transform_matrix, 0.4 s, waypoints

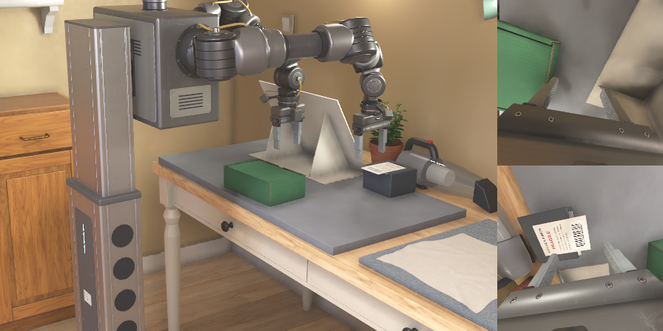R 654 -206 152, 6 1 -100, -100 0 -6, 84. L 523 27 146, 0 0 -100, 99 14 0, 80. Base. Camera -856 -1643 733, 57 77 -29, 81 -59 1
right matrix: -0.003 -0.998 0.055 0.654 -1.000 0.003 0.006 -0.206 -0.006 -0.055 -0.998 0.152; gripper: 0.084
left matrix: -0.138 0.990 0.001 0.523 0.990 0.138 -0.001 0.027 -0.001 0.001 -1.000 0.146; gripper: 0.080
base: 0.000 0.000 0.000

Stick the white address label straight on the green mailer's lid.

right matrix: -0.020 -0.997 0.070 0.673 -1.000 0.020 0.000 -0.222 -0.001 -0.070 -0.998 0.154; gripper: 0.085
